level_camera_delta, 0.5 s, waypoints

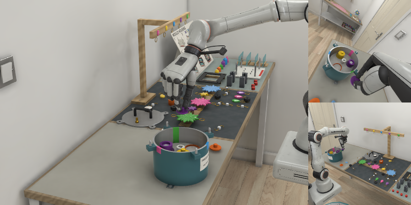R 88 593 1436, -1 100 -1, -73 -2 -69, 1, tips 22 48 177, 23 79 178, 9 62 97, -14 59 86, -30 57 78. Base. Camera 790, -1 37 93, 100 3 0

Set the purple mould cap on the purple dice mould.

R442503384499497502499t501505499i501495499m500500501r500499502l500500501 B500500500
